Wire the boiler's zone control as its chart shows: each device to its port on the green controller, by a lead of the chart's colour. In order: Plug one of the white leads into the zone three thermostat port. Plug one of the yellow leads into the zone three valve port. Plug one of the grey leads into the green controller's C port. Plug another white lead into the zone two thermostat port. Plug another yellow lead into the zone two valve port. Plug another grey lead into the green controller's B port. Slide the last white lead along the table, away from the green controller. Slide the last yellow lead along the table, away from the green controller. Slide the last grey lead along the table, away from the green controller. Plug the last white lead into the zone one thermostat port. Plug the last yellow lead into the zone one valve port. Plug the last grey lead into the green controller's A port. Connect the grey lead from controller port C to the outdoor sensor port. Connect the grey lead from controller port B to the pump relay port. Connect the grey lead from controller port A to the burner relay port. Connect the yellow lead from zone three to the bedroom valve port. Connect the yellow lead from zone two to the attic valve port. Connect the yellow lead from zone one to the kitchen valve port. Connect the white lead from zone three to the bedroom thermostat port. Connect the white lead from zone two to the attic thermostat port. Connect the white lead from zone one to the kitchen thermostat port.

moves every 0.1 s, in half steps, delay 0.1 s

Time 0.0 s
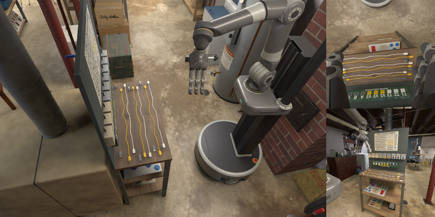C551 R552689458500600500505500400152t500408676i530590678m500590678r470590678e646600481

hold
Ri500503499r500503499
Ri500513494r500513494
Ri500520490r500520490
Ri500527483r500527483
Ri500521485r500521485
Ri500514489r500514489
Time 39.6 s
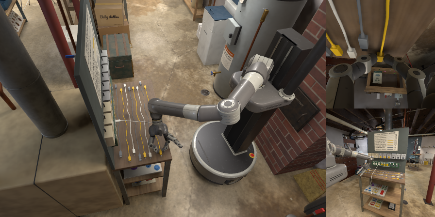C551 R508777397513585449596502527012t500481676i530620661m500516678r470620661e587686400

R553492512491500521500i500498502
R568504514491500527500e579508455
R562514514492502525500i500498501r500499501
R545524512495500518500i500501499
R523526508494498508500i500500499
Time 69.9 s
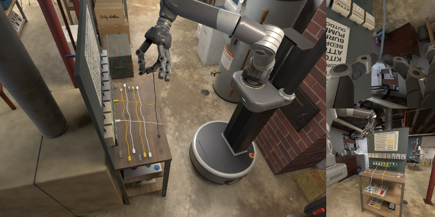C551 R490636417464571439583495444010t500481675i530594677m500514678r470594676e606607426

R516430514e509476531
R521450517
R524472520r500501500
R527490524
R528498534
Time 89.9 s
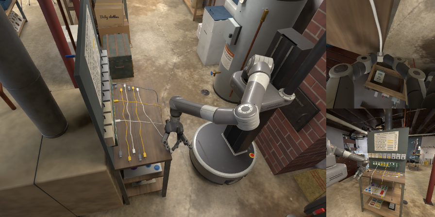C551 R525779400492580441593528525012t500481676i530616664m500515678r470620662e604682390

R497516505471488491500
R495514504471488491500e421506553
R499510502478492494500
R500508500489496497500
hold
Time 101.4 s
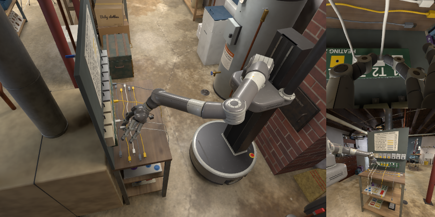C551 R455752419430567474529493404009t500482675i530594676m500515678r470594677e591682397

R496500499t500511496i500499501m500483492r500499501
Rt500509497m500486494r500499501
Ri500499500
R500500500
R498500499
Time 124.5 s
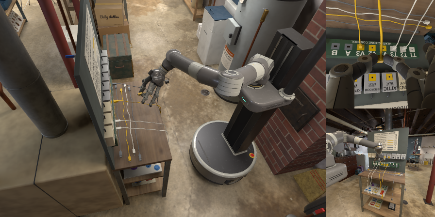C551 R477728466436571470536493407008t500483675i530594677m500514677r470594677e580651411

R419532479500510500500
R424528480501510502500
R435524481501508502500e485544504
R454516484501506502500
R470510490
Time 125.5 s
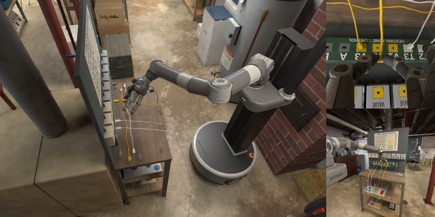C551 R455737461433570476528494404009t500482675i530593677m500515677r470593677e573666414

R496504499i500501500
R491514498499500502500
R483532498
R476548496499500504500
R470552496500500506500
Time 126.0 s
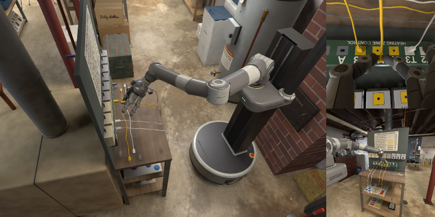C551 R452742460432569476528494404009t500482675i530594677m500515677r470594677e572669415

R469548494500498506500t500510496i500501499m500484493e487546512
R472534495t500512495m500481491
R478518496499500504500t500514494m500478490r500501499
R486506495t500516493m500475488
Rt500510496i500498501m500483493r500499500
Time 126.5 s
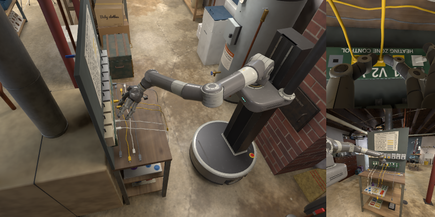C551 R444752459429566475529494404009t500483675i530595676m500515677r470594677e568678418

Rt500508497i500499501m500486494
Rr500499500
hold
Rr500501500
R496500499501500498500
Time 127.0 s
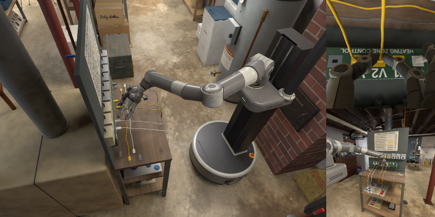C551 R444752459429566475529494404009t500482675i530594677m500515677r470593676e568679418

R492500500
R489498499
R487498497
R484498494t500511496i500501499m500482493
R481500493t500513495m500479491
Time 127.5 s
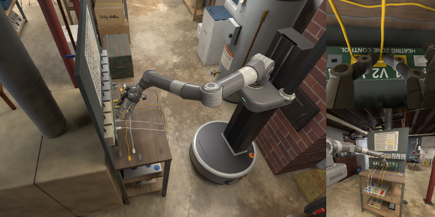C551 R442752459430567475529495404009t500482675i530594677m500515677r470594676e567679420

R479500493t500515494m500476489
R479500493t500517493m500473487
Rt500519492m500470485
Rt500519491
hold
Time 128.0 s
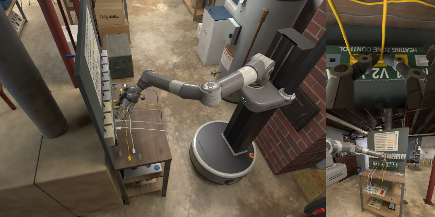C551 R440752458430567475529495404008t500483675i530595676m500515677r470595676e566679421

hold
R498500499
R506500500
R506500500
R506500500t500517493i500499500m500472486
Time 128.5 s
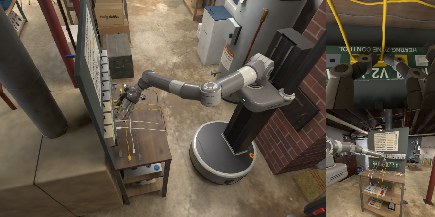C551 R441752458430567475529494404008t500484675i530595676m500515677r470595676e567679420

Rt500518492m500470485
Rt500519491m500469484
Ri500501500
R496500499e500510500
R486500495
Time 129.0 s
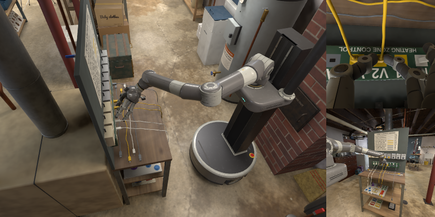C551 R441752458430567475529495404008t500483675i530594676m500515677r470595676e567679420

R486498495t500517493m500472486
Rt500515494m500474488
R493500498t500506498m500489496
R502500499t500499500m500500501
R502500499t500498500m500501500
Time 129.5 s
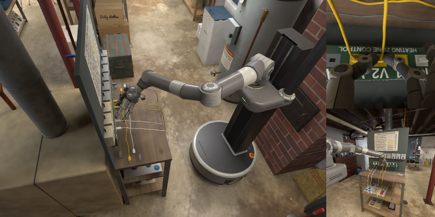C551 R440752458430567475529495404010t500483675i530595676m500516677r470595676e567680421

R502500499t500497500m500502500
R506496500t500496500m500503499
R511488503
R524472518i500506497m500503500r500506497
R535458536t500498500i500516491r500517491
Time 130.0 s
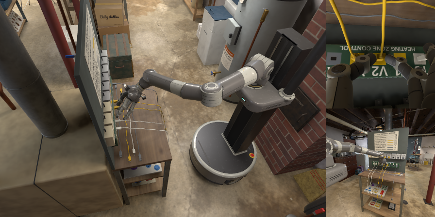C551 R443750459430567475529495404018t500478675i530595676m500520677r470595676e567678419

R539452545t500498501i500517491m500502501r500522486e504460499
R538454548t500498501i500516490r500517489e502466501
R526470526502496499500i500514490r500513490
R515488496502490499500t500499500i500511491m500501500r500509493
R517498464503482497500t500499500i500508494
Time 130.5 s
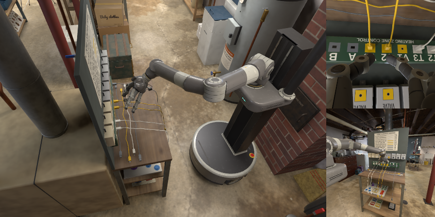C551 R452740468430567474531495405022t500476676i530619662m500522678r470620661e569669419

R523502442505474496500r500503497
R531504423508464498500i500502498e514494484
R533504410508458498500r500501499e517496481
R534504406508458498500e514496484
R535504403507456496500e516494483
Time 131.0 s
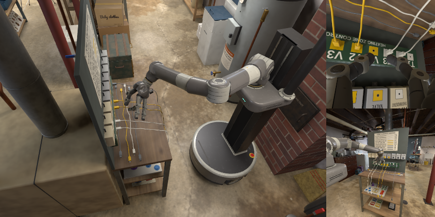C551 R459740448442570459558500419024t500476676i530624657m500523678r470624657e572667415

R535504403509456495500
R533504402510456497500
R533504402508456498500
R535506403507456496500e511502489
R534506406509456495500e509508489
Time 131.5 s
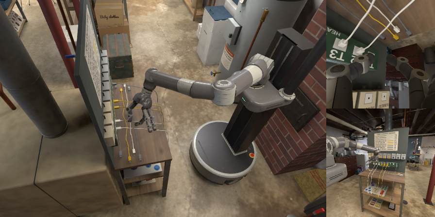C551 R470742420464576445587504450024t500476676i530624657m500523678r470624657e577665410

R532510406509456495500e506512492
R527522416508456498500
R519540433508456498500
R508560448507456496500
R502576462507456496500
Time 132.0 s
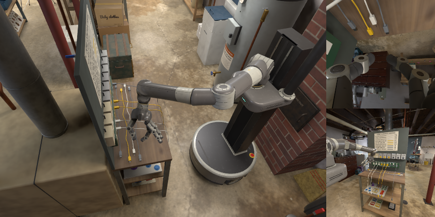C551 R477749397491582443600504491024t500476676i530624657m500523678r470624657e577670409

R498580471508462498500
R498572478506466498500
R498552484504476499500
R498532492502486499500
R501514496501494502500
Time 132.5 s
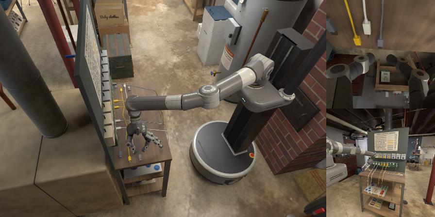C551 R477768390511585449597501523024t500476676i530624657m500523678r470624657e566685421

R501504498
hold
R498500501500500500500
hold
hold
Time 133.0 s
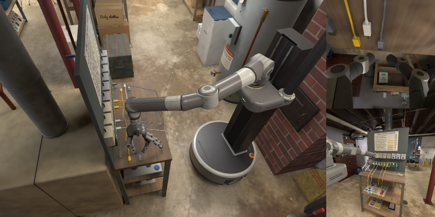C551 R477769390512585449597502525024t500476676i530624657m500523678r470624657e565686423

R502512499
R502526501500498500500
R501538502499496498500
R501542502
R501532502498498501500
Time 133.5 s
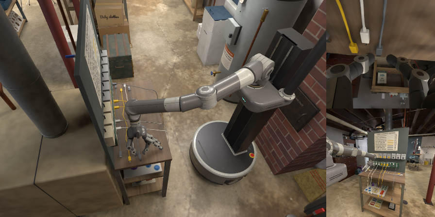C551 R478775390513585449596501527024t500476676i530624657m500523678r470624657e564690425

R502520499
R500508500
hold
hold
Rt500505500m500495500
hold
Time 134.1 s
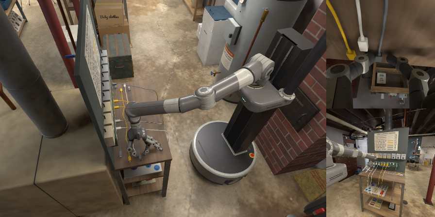C551 R478779390513585449596501528024t500476676i530624657m500523678r470624657e563693427

Rt500505500m500495500
Rt500505500m500495500
Rt500505500m500495500
Rt500501500m500498500
Rt500501499i500498502m500497498r500498502
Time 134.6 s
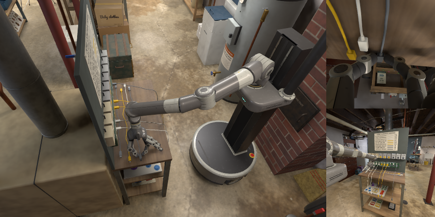C551 R478779390513585449596502528012t500481676i530624657m500516679r470624657e564693427

Ri500496504r500495504
R500496500t500503499i500495505m500495498r500494505
R500486500i500494505m500496499r500494505e503498495
R507476502i500497502
R520476505499500502500
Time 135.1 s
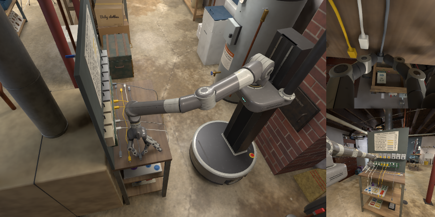C551 R478777390513585449596501527011t500481676i530618662m500516678r470618662e564693426

R535480507498500507500i500498501r500498501
R553492510498500509500
R561500512498500509500
R571502518498500509500e565490434
R582502519497500511500e571490435
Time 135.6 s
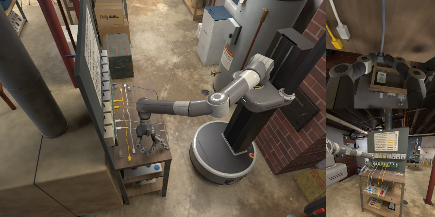C551 R491774393506584446596510527011t500481676i530616664m500516678r470615664e576686410

R588504519497500511500e575492440
R593504520497500511500
R593504522497500511500
R591506521497498511500
R573512517496498509500e553506473
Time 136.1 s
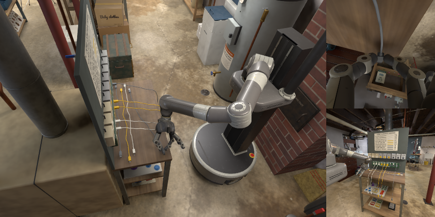C551 R516775399495582444594523525011t500481676i530616664m500516678r470615664e597683393

R549522511498500507500e535516484
R524526506496498501500
R509522502491496498500
R499518504484492494500
R497514505475490492500
